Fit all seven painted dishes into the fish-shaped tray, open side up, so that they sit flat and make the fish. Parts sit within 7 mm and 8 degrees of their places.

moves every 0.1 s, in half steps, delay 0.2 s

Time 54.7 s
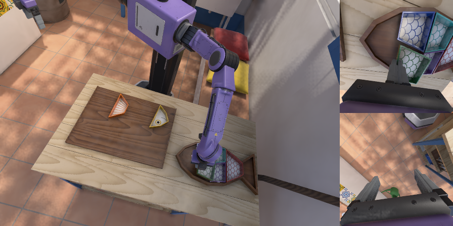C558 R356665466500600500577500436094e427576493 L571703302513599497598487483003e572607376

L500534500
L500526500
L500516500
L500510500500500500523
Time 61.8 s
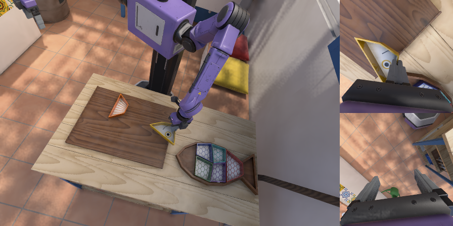C558 R356665466500600500577500436094e427576493 L540694343487599495593514533003e570578398

L513498480500450500500
L514498481500450500500
L514498481500450500500
L514498481499450502500
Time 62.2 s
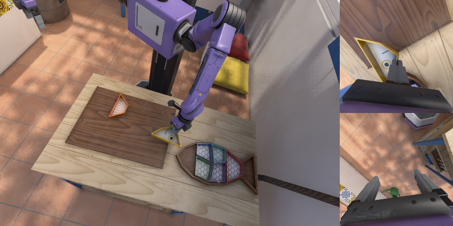C558 R356665466500600500577500436094e427576493 L542694339489599492579514559003e565577397

L514498481499450502500
L514498481499450502500
L514498481500450500500
L514498481500450500500
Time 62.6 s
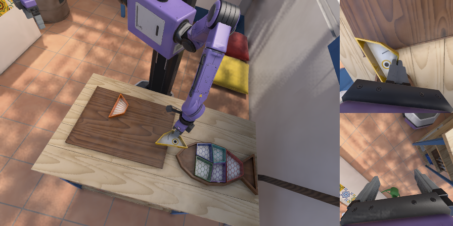C558 R356665466500600500577500436094e427576493 L545694336491599489559514580003e560577397

L514498481498450499500
L514498481498450499500
L514498481498450499500
L514498481500450500500
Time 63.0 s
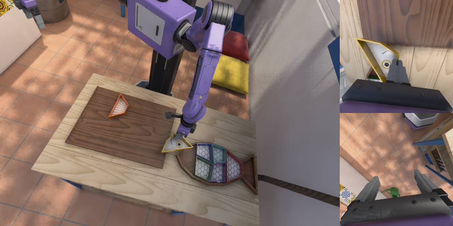C558 R356665466500600500577500436094e427576493 L547694332495599487533514593003e554577396

L514498481500450500500
L514498481500450500500
L514498481499450502500
L516498482499450502500
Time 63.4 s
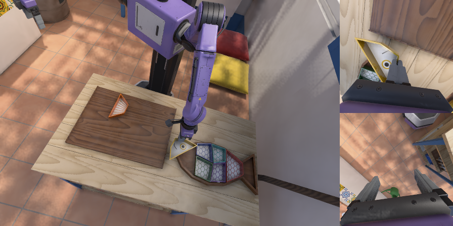C558 R356665466500600500577500436094e427576493 L550694329500599486505514599003e548579395

L516498482497450500500e477514491
L515500484498450499500
L513500482498450499500
L513504482500450500500
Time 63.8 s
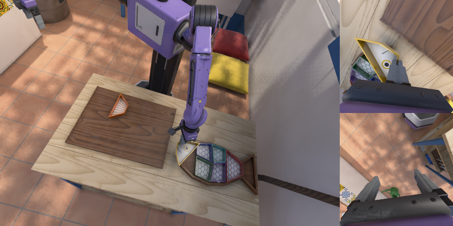C558 R356665466500600500577500436094e427576493 L552694326503599486476514596003e543581393

L514508481500452500500
L515516484500454500500
L514520485500456500500
L511524488498462499500
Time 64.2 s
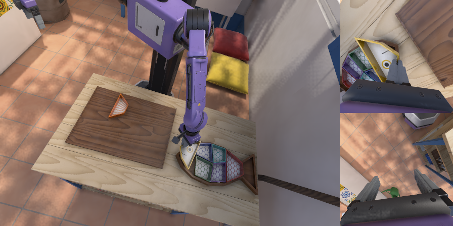C558 R356665466500600500577500436094e427576493 L554694323507599488452514587003e539584391

L507526490498470499500
L505520494
hold
L502502501500498500500
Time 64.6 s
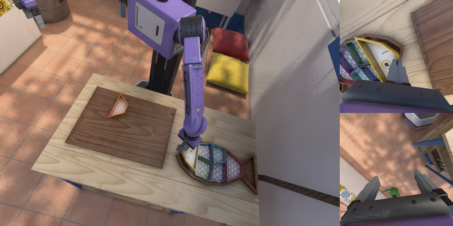C558 R356665466500600500577500436094e427576493 L557699321510599490431514571003e535589388

L502498501
hold
L500498500
L498508499
L498524499
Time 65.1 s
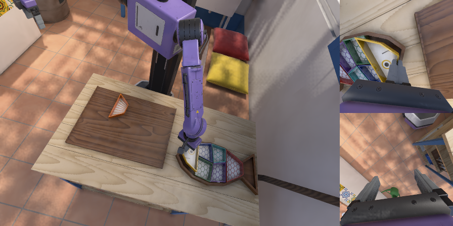C558 R356665466500600500577500436094e427576493 L557700320510599490428514568003e535591387

L498536499
L498542499
L500538500
L500532500
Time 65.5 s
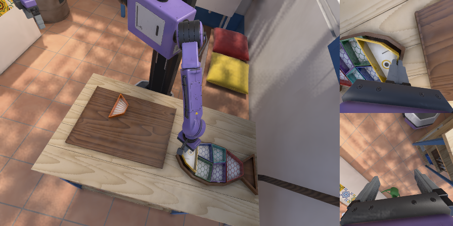C558 R356665466500600500577500436094e427576493 L557703320510599491428514568003e535592386

L502522501
L499512502
L500506500500498500523
hold
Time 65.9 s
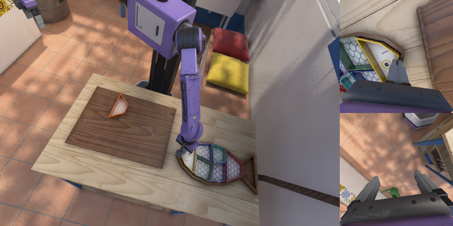C558 R356665466500600500577500436094e427576493 L557709320510599491428514568003e535596383

hold
hold
hold
hold
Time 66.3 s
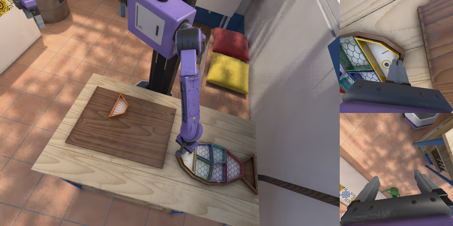C558 R356665466500600500577500436094e427576493 L557710320510599491428514568003e535596383

hold
hold
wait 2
L500474500
L498448503
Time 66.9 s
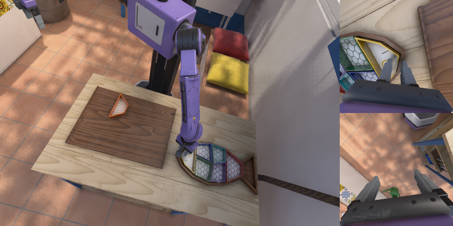C558 R356665466500600500577500436094e427576493 L557710320510599491428514568026e535596383

L483432510502504501500
L463436523503506502500
L438448534505510504500
L418460544506510505500
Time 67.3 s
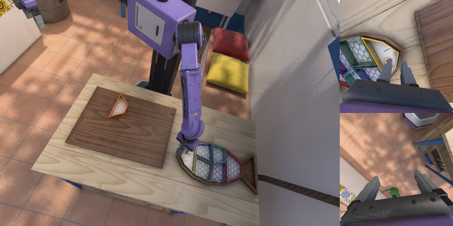C558 R356665466500600500577500436094e427576493 L555702321510599491428514568026e534593386

L401472553508514506500
L390482561510514507500
L385490564510516507500
L384496566510516507500
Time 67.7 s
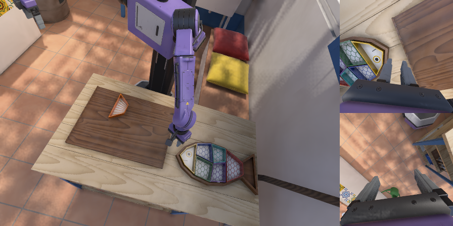C558 R356665466500600500577500436094e427576493 L544696327507599493432510573026e530586393

L384498563510516507500
L385498564510516507500
L384496563510516507500
L384498566510516507500
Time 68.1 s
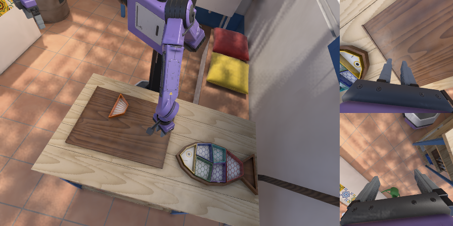C558 R356665466500600500577500436094e427576493 L522695339503600498440503580026e523583401

L384498566511516508500
L384500566511516508500
L385504564511516508500
L385510564510516507500
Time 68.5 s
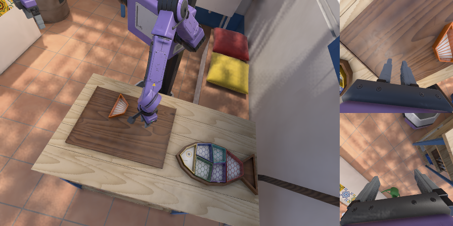C558 R356665466500600500577500436094e427576493 L503694350499600503447497585026e518582407

L390516561510516507500
L397524558508514506500
L414530548508512506500
L434532538508510503500
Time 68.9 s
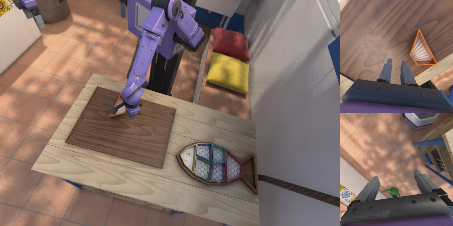C558 R356665466500600500577500436094e427576493 L484696360496599509456490589026e513584411

L461524523
hold
hold
hold
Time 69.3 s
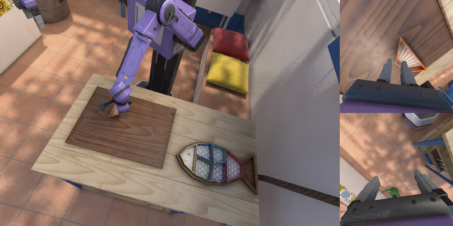C558 R356665466500600500577500436094e427576493 L474701366495599513461486591026e508588411

hold
hold
L498522499
L497542500
L496552502
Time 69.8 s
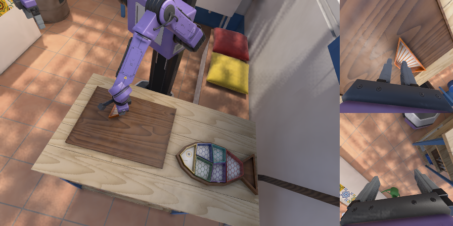C558 R356665466500600500577500436094e427576493 L473701366495599513461486591026e508588411

L498546503499500502500
L499532502
L500518503
hold
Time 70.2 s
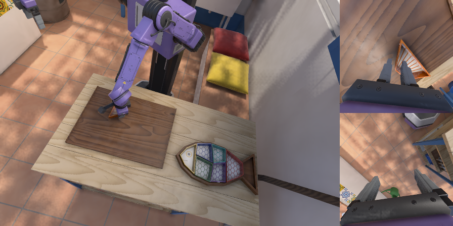C558 R356665466500600500577500436094e427576493 L473708367495599513461486591026e506592408

hold
hold
L500500500500500500474
hold
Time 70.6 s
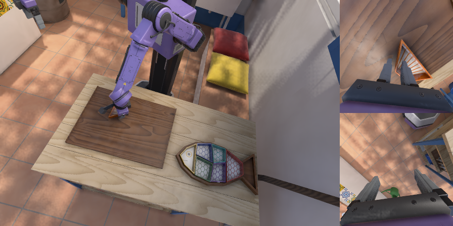C558 R356665466500600500577500436094e427576493 L473710367494599513461486591026e506594408

hold
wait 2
L500490500
L500476500
L500452500
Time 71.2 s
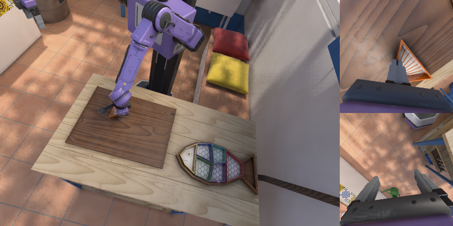C558 R356665466500600500577500436094e427576493 L473710367494599513461486591003e505594408

L503438500
L514434495500506500500
L529444491500514500500
L551456485501526498500
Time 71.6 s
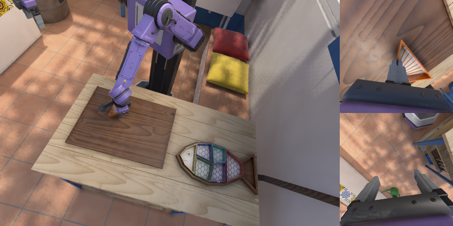C558 R356665466500600500577500436094e427576493 L473704367494599513461486591003e507590410

L568468478501534498500
L582478474501542498500
L589486471500546500500
L593494472500548500500
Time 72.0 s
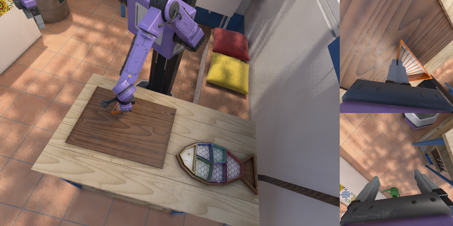C558 R356665466500600500577500436094e427576493 L479696365496599513472486595003e512584411

L594496470500548500500
L594500470500548500500
L594498467500548500500
L594498470501548498500
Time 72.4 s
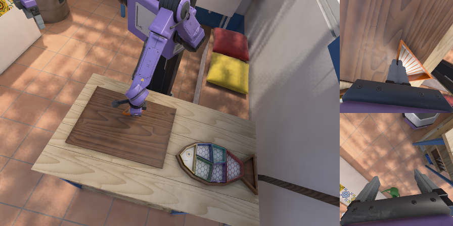C558 R356665466500600500577500436094e427576493 L495695360499599513498487599003e520581407

L594498470501548498500
L594500470501548498500
L594500467500548500500
L594498467500548500500
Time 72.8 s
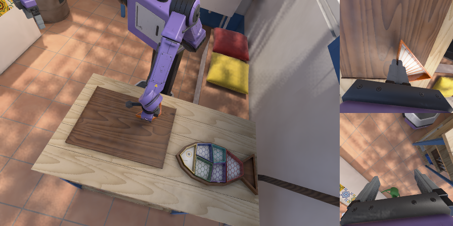C558 R356665466500600500577500436094e427576493 L510694355503599513526486596003e528579402

L594498467500548500500e559496477
L594498470501548498500e560498480
L594498470500548497500e561500481
L594498470498548499500e559500484
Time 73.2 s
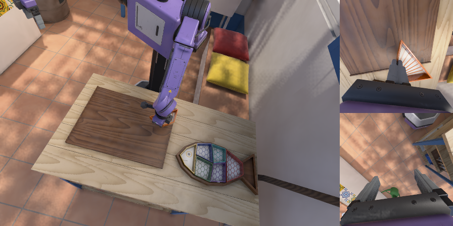C558 R356665466500600500577500436094e427576493 L526694349507599512552487584003e538579398

L593498469498548499500e561502485
L593498469500548500500
L594498467501548498500
L594498467501548498500
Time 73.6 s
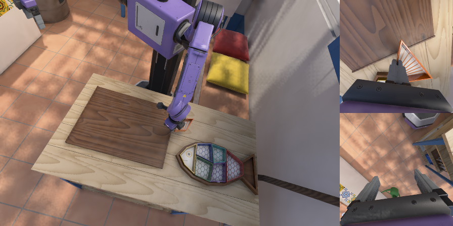C558 R356665466500600500577500436094e427575493 L542694344510599509574487566003e548578395

L592498466500548500500
L591498468498548499500
L593498469498548499500
L593498469498548499500
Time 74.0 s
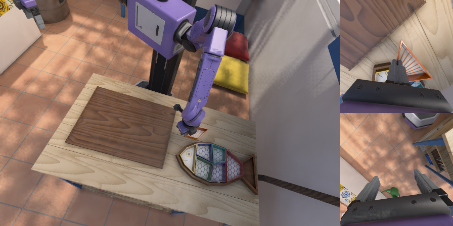C558 R356665466500600500577500436094e427576493 L557694338512599506589486543003e559580393

L593500469500548500500
L591500468501548498500e556520499
L593500469500548497500e540518497
L593498469500548497500e526516495
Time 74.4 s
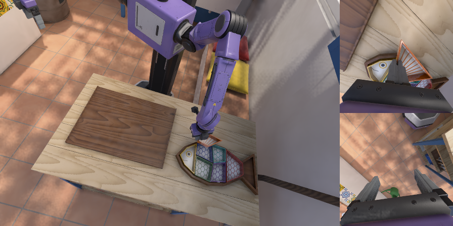C558 R356665466500600500577500436094e427576493 L573694333513599502598487516003e571582393

L591496468498548499500e525516493
L592496466498548499500e524518491
L592498466498548499500e524522491
L594498467498548499500e526526489
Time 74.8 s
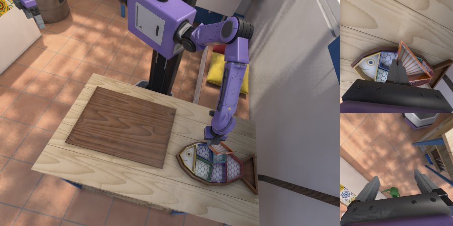C558 R356665466500600500577500436094e427576493 L588694328513599499598487488003e577585392

L591498468498548499500e528528489
L590498470500548500500e528532489
L590498470500548497500e530534487
L593500469500548497500e531540485
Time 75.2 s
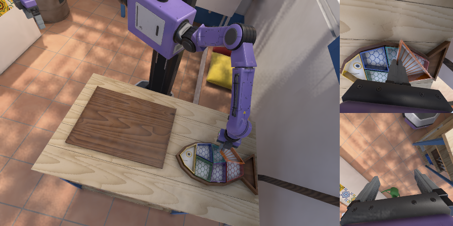C558 R356665466500600500577500436094e427576493 L604694322512599495591487462003e582589391

L591500468498548499500e531544485
L591504468498548499500e532552484
L589508467498548499500e531562481
L585514469498546499500e534572481
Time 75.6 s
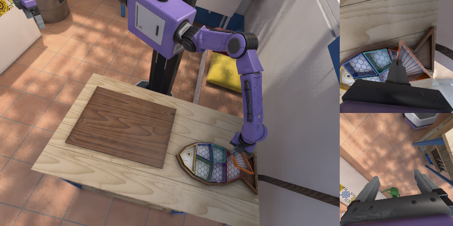C558 R356665466500600500577500436094e427576493 L619694317510599492577487438003e588596388

L581520471498544499500
L567526477498536499500
L553526482498528499500
L533518489498516499500
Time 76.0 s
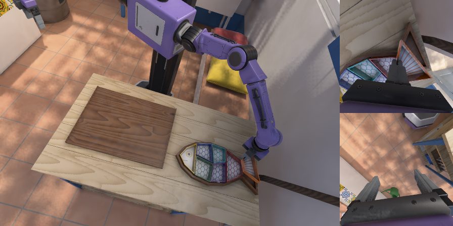C558 R356665466500600500577500436094e427576493 L633696311507599489558487419003e594608385

hold
hold
hold
hold
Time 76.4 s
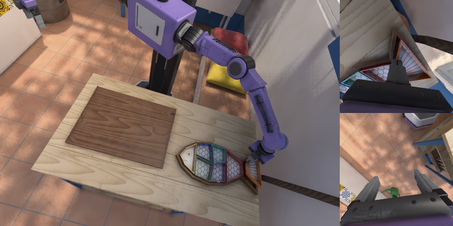C558 R356665466500600500577500436094e427576493 L641700309506599488547487413003e598618385

L500500500
L499508502
L499524502
L499536504
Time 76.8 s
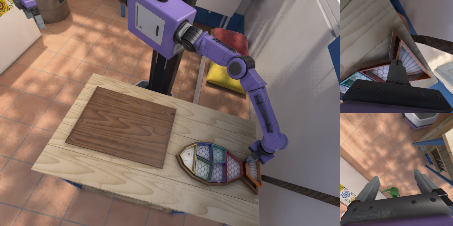C558 R356665466500600500577500436094e427576493 L640700309506599488547486413003e598618385

L500542503
L500538503497502500500
L500532503
L500520500
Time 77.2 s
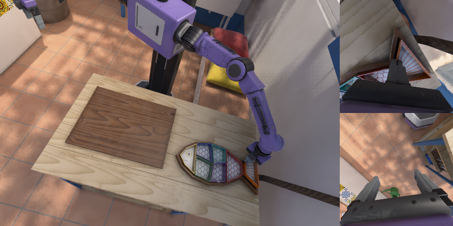C558 R356665466500600500577500436094e427576493 L640706309506599488547486413003e599620384

L500512500
L498506499500500500523
hold
hold
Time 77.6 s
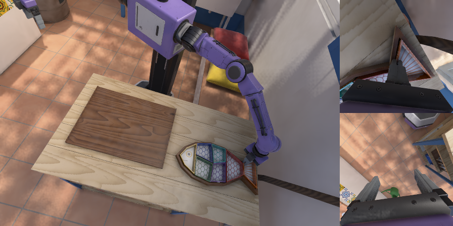C558 R356665466500600500577500436094e427576493 L640710310506599487546486412003e599623384

L500500500
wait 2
L500472500
L499442502500500500540
L494404505500500500540
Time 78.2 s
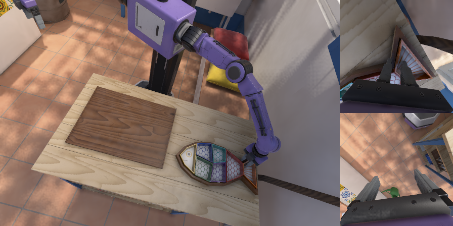C558 R356665466500600500577500436094e427576493 L640710310506599487546486412026e599623384

L491384516500500500540e472406511
L483380527500500500528e456392512
L479388539e440392513
L475412541e440408513
